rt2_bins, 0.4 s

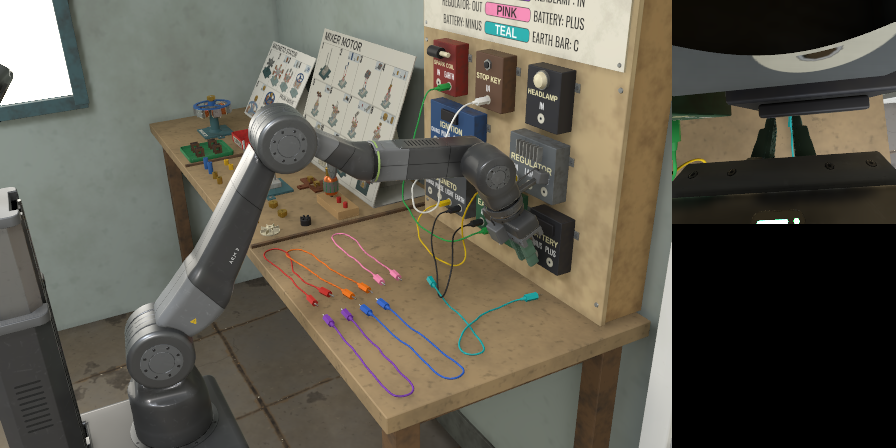R 757 -144 895, 44 1 -90, -1 -100 -1, 18. Base. Camera -46 -1096 1541, 36 83 -42, 91 -42 -6

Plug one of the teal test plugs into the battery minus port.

0 127 128 130 127 88 130 212 128 128 128
